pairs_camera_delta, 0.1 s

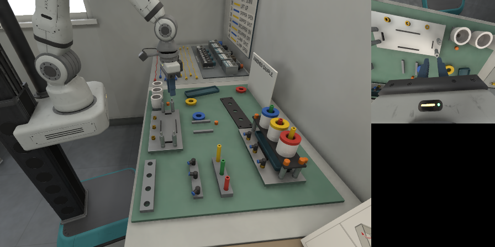R -54 -126 770, 3 80 59, -33 -55 77, 21. Base. Camera 1302, -3 -80 -59

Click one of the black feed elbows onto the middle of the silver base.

position x=+11 y=+20 z=-29 rotation rx=-0.8 ry=-19.5 rz=-14.5 grip=+7
